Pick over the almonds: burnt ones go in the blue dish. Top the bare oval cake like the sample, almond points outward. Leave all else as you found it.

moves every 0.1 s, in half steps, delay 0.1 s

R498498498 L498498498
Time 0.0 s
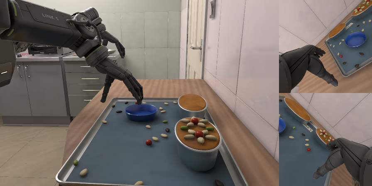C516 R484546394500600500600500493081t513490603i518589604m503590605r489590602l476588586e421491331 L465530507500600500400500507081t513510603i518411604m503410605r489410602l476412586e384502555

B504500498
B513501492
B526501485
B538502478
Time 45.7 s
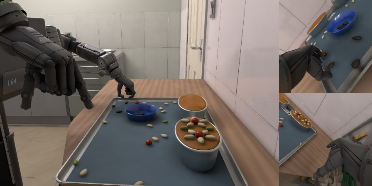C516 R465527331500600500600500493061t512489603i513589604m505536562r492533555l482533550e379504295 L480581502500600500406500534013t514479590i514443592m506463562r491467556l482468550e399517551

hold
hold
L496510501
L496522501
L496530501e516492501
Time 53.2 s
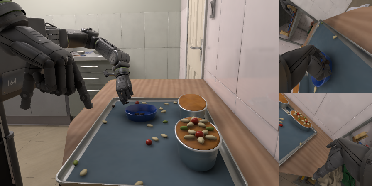C516 R465527331500600500600500493061t512489603i513589604m505536562r492533555l482533550e379504295 L484574467526597498507500600004t515473590i515451592m505463558r492466552l482467547e433511547

L595506454e594492446
L569514467t500497499i500503499l500499499
L545518478t500496499m500500499
L523516490i501504498r500500499
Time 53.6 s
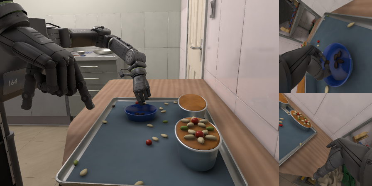C516 R466527331500600500600500493061t512489603i513589604m505536562r492533555l482533550e379505295 L500574459525597498507500600004t515473590i515451592m505463557r492465551l482467546e449509538

Lt501495498m500499498l500500499
Li501505498r500499498
hold
Lm500500499
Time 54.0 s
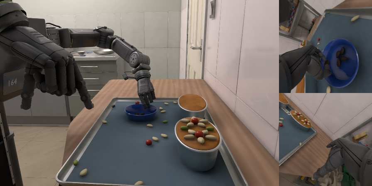C516 R465527331500600500600500493061t512489603i513589604m505536562r492533555l482533550e379505295 L504576458526597498506500600004t515473591i515451592m505462555r492465549l482466545e452510536

hold
L496508501
L496524501
L496538501
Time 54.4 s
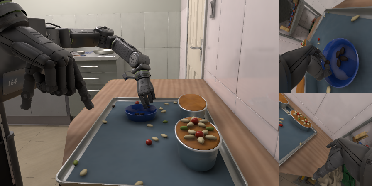C516 R465527331500600500600500493061t512489603i513589604m505536562r492533555l482533550e379505295 L503577458526597498506500600004t515473591i515451592m505463555r492464549l482466545e452510536

L498542500
L498538500t500497499i500502499
L498530500t499500500i500501500
L498518500t500501500i500499500
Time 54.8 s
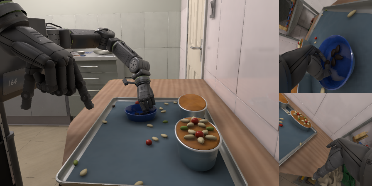C516 R465527331500600500600500493061t512489603i513589604m505536562r492533555l482533550e379505295 L503583458526597498506500600004t515473591i515451592m505463555r492464549l482466545e453512535

Lt500502500i500498500
L498498502t501503500i500497500
L498486502t501504500i500497500
L495470507502502500500t500504500i499496500
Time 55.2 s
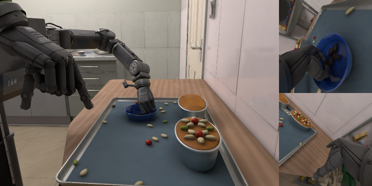C516 R465527331500600500600500493061t512489603i513589604m505536562r492533555l482533550e379505295 L503585458526597498506500600007t515475591i515449592m505463555r492464549l482466545e453513535

L487456517504502501500t500501500i500496500m500501503r500501502l500500501
L472448536509502504500i499498500m500500505r500501504l501502502
L454450557514504510500t500498500i500499500m500501506l501502503
L441458578519506513500m500500505r500500503
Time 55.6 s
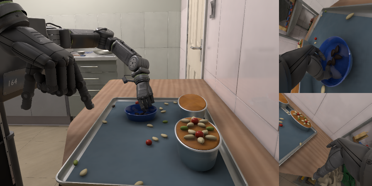C516 R466527331500600500600500493061t512489603i513589604m505536562r492533555l482533550e379505295 L502580460525597500507498600011t515478591i515445592m505463557r492465550l482466546e450511537

L431468592523508514500t499499500
L427476599527508515500r500500502l500500501
L423482603530508517500l500500501
L421486604530510517500
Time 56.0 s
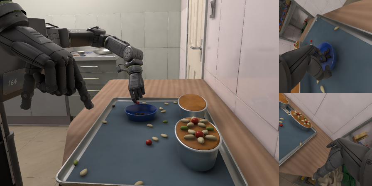C516 R465527331500600500600500493061t512489603i513589604m505536562r492533555l482533550e379505295 L492574474519598510511488599010t514476591i515445592m505463562r492465553l482468548e439510544

L421488604530510517500r500500501l500500501
L424490597527510515500
L431492590525508512500r500501501
L444494573518506509500l500499501
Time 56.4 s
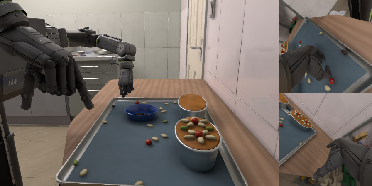C516 R465527331500600500600500493061t512489603i513589604m505536562r492533555l482533550e379505295 L478571493511596526519472594010t514476591i515445592m505463562r492466555l482468549e423511550

L457494557513506506500
L472496536e468508504
L483498519505502503500e484508501
Le492506501
